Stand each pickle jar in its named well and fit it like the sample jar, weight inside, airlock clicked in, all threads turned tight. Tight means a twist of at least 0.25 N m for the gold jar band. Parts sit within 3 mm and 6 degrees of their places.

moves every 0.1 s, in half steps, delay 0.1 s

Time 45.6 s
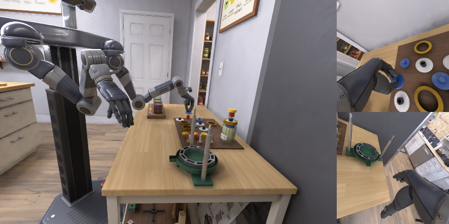C516 R456549389500600500581500442096t515488623i521606624m504606625r487607622l472604602e402551447 L541574540501600500422501438008t515466624i524443626m506444625r490460560l479461555e452563521

L445462568498466501500l500500498
L445470570498464501500r500499498l500499498
L445474570501464502500
L445478570501464502500
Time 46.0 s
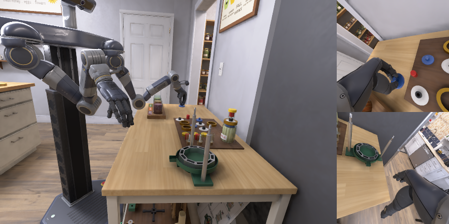C516 R456549389500600500581500442096t515488623i521606624m504606625r487607622l472604602e402551447 L529568555500600500441500419007t515466624i524443626m506444625r490459558l479460552e451563523

L445480568500464500500r499499499l500499499
L445480568500466500500
L445480568501466502500e499492523
L445482570501464502500r500499499l500499499
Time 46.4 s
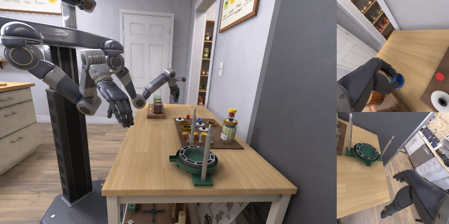C516 R456549389500600500581500442096t515488623i521606624m504606625r487607622l472604602e402551447 L518563570500600500465500406007t515466624i524443626m506444625r490459557l478459551e451562526

L445482570500464500500
L445482568500466500500
L445482568501466502500
L445482568501466502500
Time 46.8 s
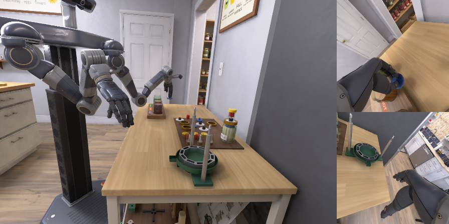C516 R456549389500600500581500442096t515488623i521606624m504606625r487607622l472604602e402551447 L506560586500600500491500400007t515466624i524443626m506444625r490458556l478458551e452559531

L445484568500464500500
L445484568502464499500
L445486568500466500500
L445488568500466500500e500480537
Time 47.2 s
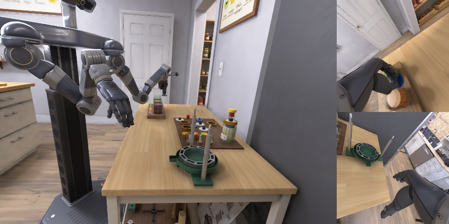C516 R456549389500600500581500442096t515488623i521606624m504606625r487607622l472604602e402551446 L494557602500600499519499402007t515466624i524443626m506444625r490458556l478458551e453556537

L445490568501464502500
L448496564501468502500
L454504556502472499500
L469512538502480499500
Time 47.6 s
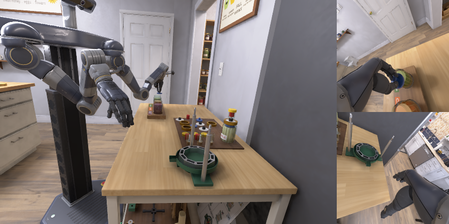C516 R456549389500600500581500442096t515488623i521606624m504606625r487607622l472604602e402551446 L484557616500600500542499409007t515466624i524443626m506444625r490458556l478458551e453551544

L481516521500488500500
L489510508
L494502502
hold
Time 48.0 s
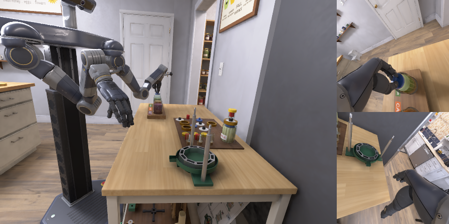C516 R456549389500600500581500442096t515488623i521606624m504606625r487607622l472604602e402551446 L481559619500600499547499412007t515466624i524443626m506444625r490458556l478458551e452551545

hold
L499498498
hold
L499498498t503487496i498510496r500499500
L499498498
L499498498
hold
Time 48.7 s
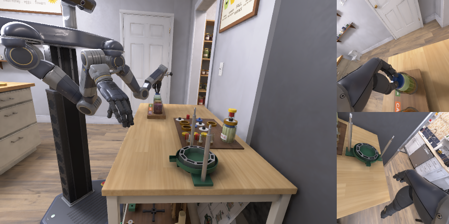C516 R456549389500600500581500442096t515488623i521606624m504606625r487607622l472604602e402551446 L482559619500600499547500412007t515466624i525444626m506445625r490457556l478458551e453551544

hold
L497500500
L496504501
L494508502
L494510502
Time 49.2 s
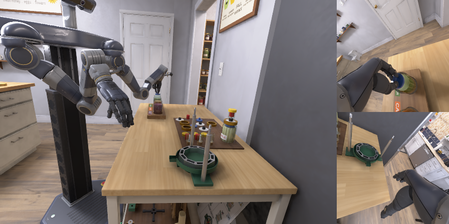C516 R456549389500600500581500442096t515488623i521606624m504606625r487607622l472604602e402551446 L481560619500600499547500412007t515466624i525444626m506445625r490457556l478458551e452552544

L496510501
L497508500
L497508500
L497510500
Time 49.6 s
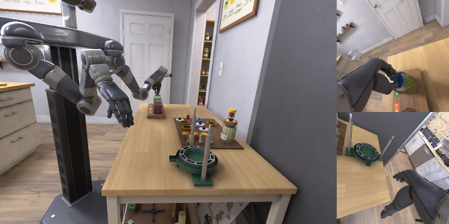C516 R456549389500600500581500442096t515488623i521606624m504606625r487607622l472604602e402551446 L481563619500600500547500412007t515466624i525444626m506445625r490457556l478458551e452553543

L497510500
L497508500
L497508500
L497506500
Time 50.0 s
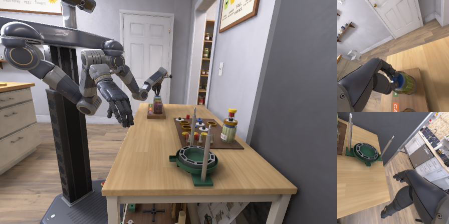C516 R456549389500600500581500442096t515488623i521606624m504606625r487607622l472604602e402551446 L481565619500600499547500412007t515466624i525444626m506445625r490457556l478458551e451554543

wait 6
L496498501
hold
hold
Lm500504498
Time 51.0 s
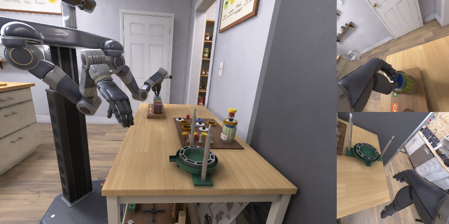C516 R456549389500600500581500442096t515488623i521606624m504606625r487607622l472604602e402551446 L481566619500600499547500412007t515466624i525444626m506445625r490457556l478458551e451554543

Lt502494498i498505498m500502499
L496500498t500501500i500499500m500499500
Lt500502500i500498500m500498500
L497500500t500502500i500497500m500497500
L497496500t500503500i500497500m500496500
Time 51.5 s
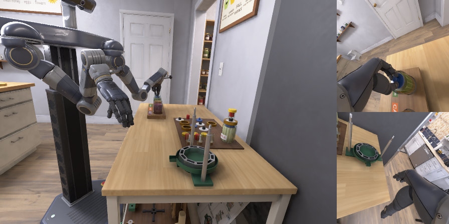C516 R456549389500600500581500442096t515488623i521606624m504606625r487607622l472604602e402551446 L481566619500600500547500412011t515469624i525442626m506443625r490457556l478458551e451554542

L497490500t500508500i500490500m500488501r500501502l500501502
L499476498t500506500m500487500r500503504l500501503
L503466490500504500500t500503500i499493499m500492500r500502506l501502506
L520472463502514499500r500501504l501501504
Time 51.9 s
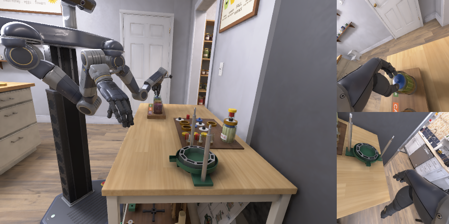C516 R456549389500600500581500442096t515488623i521606624m504606625r487607622l472604602e402551446 L481563619500600500547500412028t515475624i525433626m506432625r490459559l478459553e452553543

L537484435500522500500m500501500
L545496420500528500500r500500502l500500502
L549506414500532500500r500500502e491526464
L549514414500532500500r500500502e487524465
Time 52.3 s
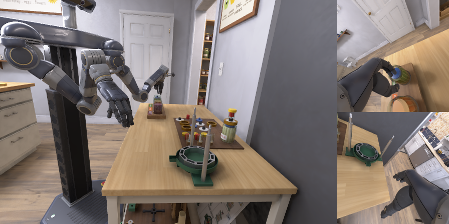C516 R456549389500600500581500442096t515488623i521606624m504606625r487607622l472604602e402551446 L490560604500600500530500405028t515475624i524431625m506432625r490460563l478460557e451558536

L550516416498532501500r500500502l500500501
L550518416499532498500r500500502l500500501
L549518414499530498500
L549518414500530500500
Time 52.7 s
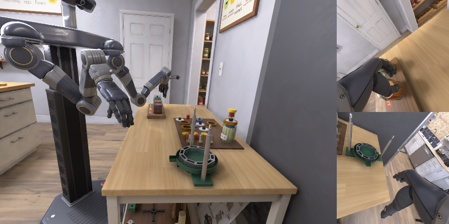C516 R456549389500600500581500442096t515488623i521606624m504606625r487607622l472604602e402551446 L501564585500600500506500400028t515475624i524431625m506432625r490460565l478460558e449562527

L550518416500532500500l501501501
L548518417499532498500
L547518416499530498500
L549520414500530500500e497506485
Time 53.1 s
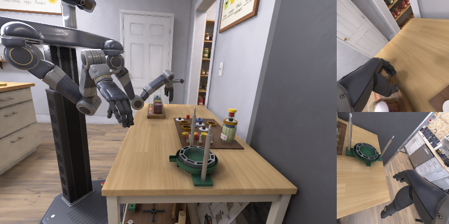C516 R456549389500600500581500442096t515488623i521606624m504606625r487607622l472604602e402551447 L513569566500600500481500402028t515475624i524431625m506432625r490460566l479461560e448565521

L550520416500532500500
L550518416497532500500
L550518416497532500500
L548518417500530500500
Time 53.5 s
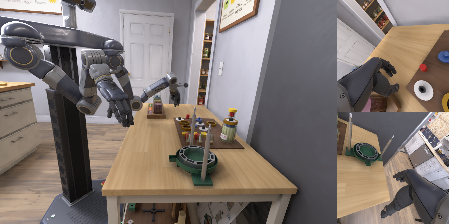C516 R456549389500600500581500442096t515488623i521606624m504606625r487607622l472604602e402551447 L525574547500600500458500409028t515475624i524431625m506432625r490460566l479461560e448565518

L547518416502530499500
L549518414499532498500
L548520417499532498500
L548522417499530498500
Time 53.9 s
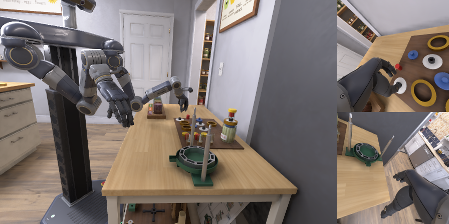C516 R456549389500600500581500442096t515488623i521606624m504606625r487607622l472604602e402551447 L536578528500600500438500422028t515475624i524431625m506432625r490460566l479461560e451564514

L548522417499530498500e522490493
L545520422499528498500
L537522433500524500500
L526520451500518500500
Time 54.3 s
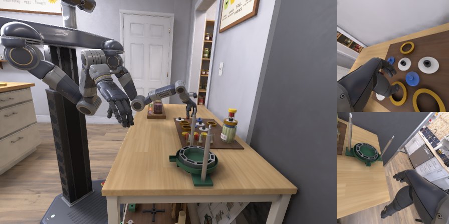C516 R456549389500600500581500442096t515488623i521606624m504606625r487607622l472604602e402551447 L547584511500600500422500437028t515475624i524431625m506432625r490460566l479461560e456562512

L514516472499512498500
L506506488
hold
hold
